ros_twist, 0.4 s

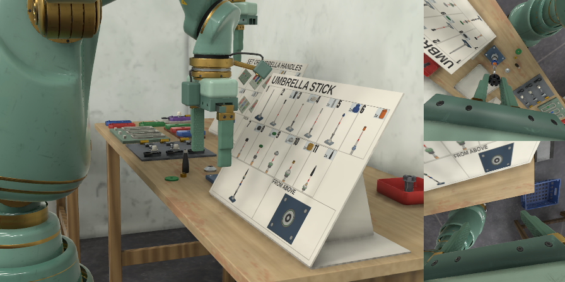R 291 -407 161, 0 0 -100, 0 -100 0, 110. L 471 -62 296, 0 -1 -100, -57 82 -1, 24. Base. Camera -28 -1226 353, 36 91 -19, 93 -36 1

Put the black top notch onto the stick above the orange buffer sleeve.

right_twist: {linear: {x: 0.000, y: 0.000, z: 0.000}, angular: {x: 0.00, y: 0.00, z: 0.00}}
right_gripper: {position: 0.110}
left_twist: {linear: {x: -0.001, y: -0.001, z: -0.072}, angular: {x: 0.00, y: 0.00, z: 0.00}}
left_gripper: {position: 0.015}
cmd_vel: {linear: {x: 0.000, y: 0.000}, angular: {z: 0.000}}
